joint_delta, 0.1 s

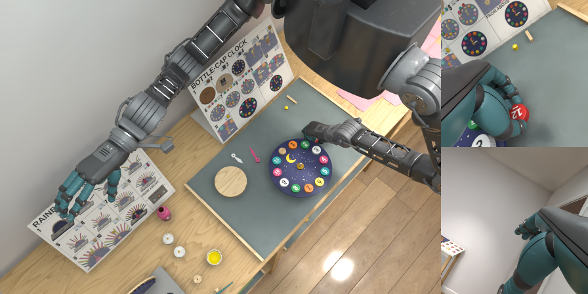R joints 57 12 -30 92 5 -57 32, 747 -83 649, 72 16 -67, 67 6 74, 96, tips 15 -12 123, 21 106 124, 4 106 125, -13 107 122. L joints -3 43 -87 112 -6 -33 8, 33 22 27, 1 0 -100, -10 99 0, 23, tips 15 -27 124, 23 -65 125, 5 -65 125, -10 -40 61. Torso joints 561. Base. Camera 677 313 1439, -24 -34 -91, -71 70 -8

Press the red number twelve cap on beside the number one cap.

Rt500500500i500500500r500500500 L504516496545509471491485t503471489i498516495m500515494r500500497
